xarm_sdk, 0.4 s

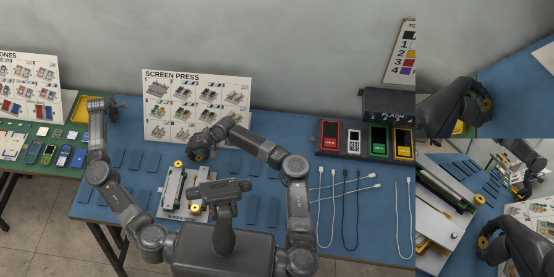R 511 191 16, 0 0 -100, 0 100 0, 26, tips 15 25 124, 24 66 126, 7 65 126, -10 40 66, -22 39 59. L 660 589 17, 0 0 -100, -96 -27 0, 24, tips 15 -25 124, 24 -64 126, 6 -65 126, -10 -40 66, -21 -39 59. Base. Camera -490 -128 1635, 55 15 -82, 18 -98 -6
right.set_servo_cartesian([510.9, 190.7, 15.7, 179.9, 0.1, 179.9])
right.set_gripper_position(227)
right.move_thumb(14.9, 24.5, 124.2)
right.move_index(24.0, 65.5, 125.5)
right.move_middle(6.5, 64.9, 125.6)
right.move_ring(-9.8, 40.5, 66.4)
right.move_little(-21.5, 38.7, 59.3)
left.set_servo_cartesian([660.0, 588.8, 16.5, -179.9, -0.1, -74.6])
left.set_gripper_position(216)
left.move_thumb(15.4, -25.2, 124.5)
left.move_index(24.0, -63.7, 125.8)
left.move_middle(6.3, -65.4, 125.5)
left.move_ring(-9.9, -40.3, 65.8)
left.move_little(-21.0, -39.4, 59.3)
base.move(0.0, 0.0, 0.0)

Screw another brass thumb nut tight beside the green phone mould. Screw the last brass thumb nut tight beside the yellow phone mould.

right.set_servo_cartesian([510.9, 191.0, 20.5, 179.9, 0.1, 179.9])
right.set_gripper_position(78)
right.move_thumb(15.9, 33.8, 122.2)
right.move_index(23.0, 62.3, 124.6)
right.move_middle(6.5, 61.7, 123.7)
right.move_ring(-9.8, 40.5, 61.7)
right.move_little(-20.4, 40.0, 55.8)
left.set_servo_cartesian([660.3, 588.5, 21.4, -179.9, -0.1, -74.6])
left.set_gripper_position(76)
left.move_thumb(15.4, -34.9, 122.0)
left.move_index(23.2, -59.2, 124.2)
left.move_middle(6.3, -61.3, 124.0)
left.move_ring(-9.9, -40.2, 60.7)
left.move_little(-20.1, -39.4, 55.1)
